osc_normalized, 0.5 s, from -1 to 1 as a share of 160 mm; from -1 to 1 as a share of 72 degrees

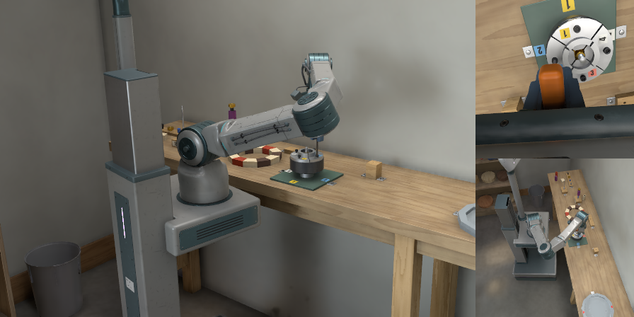R 427 -93 146, -1 1 -100, -7 100 1, 17. Base. Camera -892 -1448 720, 57 76 -32, 79 -61 -4

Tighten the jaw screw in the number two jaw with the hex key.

[0.003, 0.015, -0.003, -0.009, 0.003, -0.710, 1.00, 0.000, 0.000, 0.000]
